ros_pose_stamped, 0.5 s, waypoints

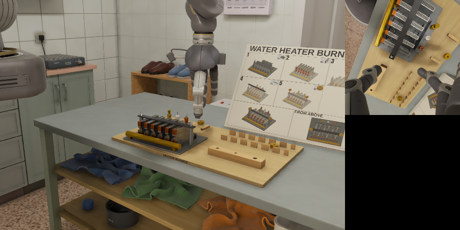R 593 -84 132, -1 0 -100, 72 69 0, 87, tips 0 -63 176, 30 124 157, 0 47 178, -30 124 157. Base. Camera -45 -833 389, 56 78 -28, 81 -58 1
pose: {position: {x: 0.5929, y: -0.0835, z: 0.1316}, orientation: {x: -0.393, y: -0.919, z: 0.000, w: 0.003}}
gripper: {position: 0.0872}
thumb: {thumb_x: 0.0000, thumb_y: -0.0632, thumb_z: 0.1762}
index: {index_x: 0.0303, index_y: 0.1244, index_z: 0.1572}
middle: {middle_x: 0.0000, middle_y: 0.0473, middle_z: 0.1781}
ring: {ring_x: -0.0303, ring_y: 0.1241, ring_z: 0.1573}
base: {forward: 0.0000, left: 0.0000, turn_left: 0.000}

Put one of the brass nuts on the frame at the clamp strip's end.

pose: {position: {x: 0.6336, y: -0.1266, z: 0.1288}, orientation: {x: -0.282, y: -0.959, z: 0.000, w: -0.001}}
gripper: {position: 0.0530}
thumb: {thumb_x: 0.0000, thumb_y: -0.0440, thumb_z: 0.1762}
index: {index_x: 0.0303, index_y: 0.1250, index_z: 0.1572}
middle: {middle_x: 0.0000, middle_y: 0.0317, middle_z: 0.1782}
ring: {ring_x: -0.0303, ring_y: 0.1244, ring_z: 0.1570}
